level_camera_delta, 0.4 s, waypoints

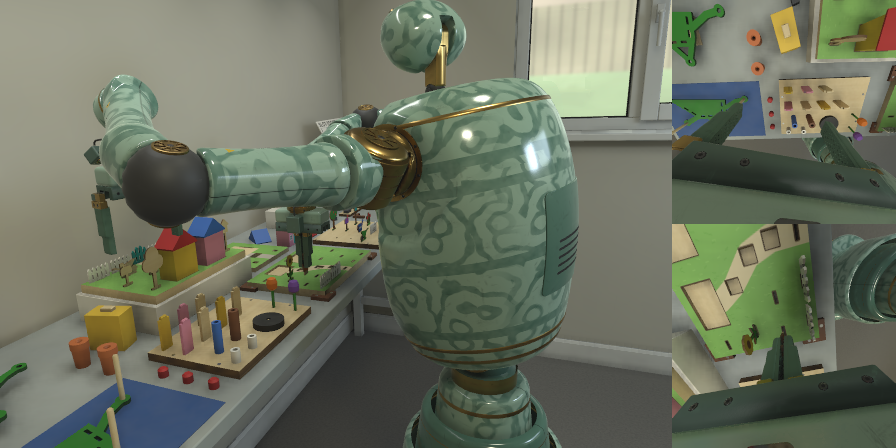R -86 362 1067, 0 100 0, 92 0 -39, 3. L -323 213 791, 0 100 0, 62 0 79, 110. Base. Camera 420, -1 25 97, 100 5 0

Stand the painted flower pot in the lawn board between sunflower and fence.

R500518499500500500497 L500500500
